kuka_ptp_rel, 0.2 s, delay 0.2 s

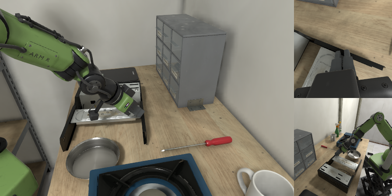R joints -46 42 33 106 17 -5 -12, 229 509 938, 21 61 -77, 94 -33 -1, 7. Torso joints 192. Camera 563 84 1335, -48 69 -54, 83 56 -2

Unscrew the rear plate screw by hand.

PTP_REL {A1 -0.09, A2 -0.12, A3 -0.03, A4 0.54, A5 0.07, A6 -0.78, A7 -0.04}
GRIP(22.3)
